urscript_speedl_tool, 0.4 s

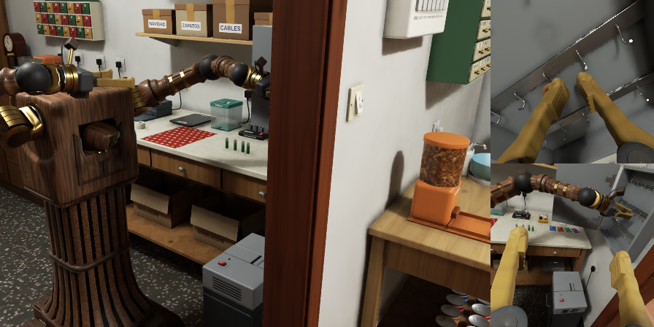R -324 191 1133, 72 10 69, 68 6 -73, 100. L 152 246 1228, 76 17 -63, -65 30 -70, 13. Camera 1384, 1 35 94, 100 -1 0

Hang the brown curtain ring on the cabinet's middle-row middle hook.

speedl(in_tool([0.000, 0.000, 0.000, 0.00, 0.00, 0.00]), a=5) # right
rq_move(0) # right
speedl(in_tool([-0.020, 0.018, -0.090, 0.00, 0.01, 0.00]), a=5) # left
rq_move(123) # left
